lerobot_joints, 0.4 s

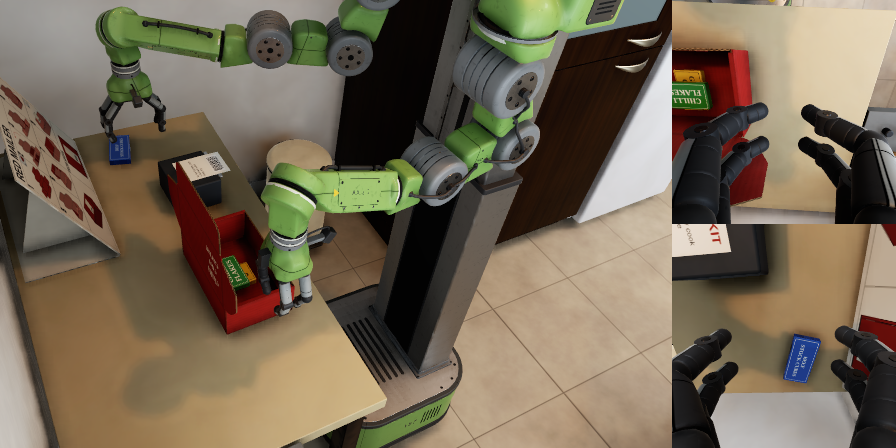R joints 22 13 67 18 43 -124 22, 559 -389 127, -1 1 -100, 100 0 -1, 96, tips 19 -56 146, 18 56 147, -18 56 146, -18 -56 146. L joints 6 -26 97 41 60 -145 -37, 474 231 175, 0 -3 -100, -2 100 -3, 30, tips 18 23 146, 18 -23 147, -18 -22 146, -18 23 147. Torso joints 778. Base. Camera 814 858 1062, -40 -59 -70, -87 47 11
{"right_j1.pos": 21.8, "right_j2.pos": 13.4, "right_j3.pos": 67.0, "right_j4.pos": 18.5, "right_j5.pos": 43.2, "right_j6.pos": -123.9, "right_j7.pos": 21.6, "right_grip.pos": 76, "right_thumb_x.pos": 18.6, "right_thumb_y.pos": -56.4, "right_thumb_z.pos": 146.3, "right_index_x.pos": 18.4, "right_index_y.pos": 55.7, "right_index_z.pos": 146.8, "right_middle_x.pos": -18.4, "right_middle_y.pos": 55.9, "right_middle_z.pos": 146.5, "right_ring_x.pos": -18.4, "right_ring_y.pos": -56.0, "right_ring_z.pos": 146.5, "left_j1.pos": 6.2, "left_j2.pos": -26.2, "left_j3.pos": 96.5, "left_j4.pos": 40.9, "left_j5.pos": 59.6, "left_j6.pos": -144.6, "left_j7.pos": -36.7, "left_grip.pos": 24, "left_thumb_x.pos": 18.1, "left_thumb_y.pos": 23.2, "left_thumb_z.pos": 146.3, "left_index_x.pos": 18.4, "left_index_y.pos": -22.8, "left_index_z.pos": 147.0, "left_middle_x.pos": -18.4, "left_middle_y.pos": -22.5, "left_middle_z.pos": 146.3, "left_ring_x.pos": -18.4, "left_ring_y.pos": 22.9, "left_ring_z.pos": 146.8, "t1.pos": 777.7, "forward.pos": 0.0, "left.pos": 0.0, "turn_left.pos": 0.0}

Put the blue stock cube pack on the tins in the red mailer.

{"right_j1.pos": 28.3, "right_j2.pos": 33.1, "right_j3.pos": 40.9, "right_j4.pos": 15.3, "right_j5.pos": 34.7, "right_j6.pos": -108.3, "right_j7.pos": 19.8, "right_grip.pos": 76, "right_thumb_x.pos": 18.6, "right_thumb_y.pos": -55.8, "right_thumb_z.pos": 146.3, "right_index_x.pos": 18.4, "right_index_y.pos": 56.4, "right_index_z.pos": 146.7, "right_middle_x.pos": -18.4, "right_middle_y.pos": 56.2, "right_middle_z.pos": 146.5, "right_ring_x.pos": -18.4, "right_ring_y.pos": -55.8, "right_ring_z.pos": 146.5, "left_j1.pos": 6.2, "left_j2.pos": -26.2, "left_j3.pos": 96.6, "left_j4.pos": 41.1, "left_j5.pos": 60.2, "left_j6.pos": -145.5, "left_j7.pos": -36.1, "left_grip.pos": 24, "left_thumb_x.pos": 18.1, "left_thumb_y.pos": 23.4, "left_thumb_z.pos": 146.3, "left_index_x.pos": 18.4, "left_index_y.pos": -22.6, "left_index_z.pos": 147.4, "left_middle_x.pos": -18.4, "left_middle_y.pos": -22.5, "left_middle_z.pos": 146.4, "left_ring_x.pos": -18.4, "left_ring_y.pos": 23.3, "left_ring_z.pos": 146.2, "t1.pos": 775.8, "forward.pos": 0.1, "left.pos": -0.1, "turn_left.pos": 0.0}
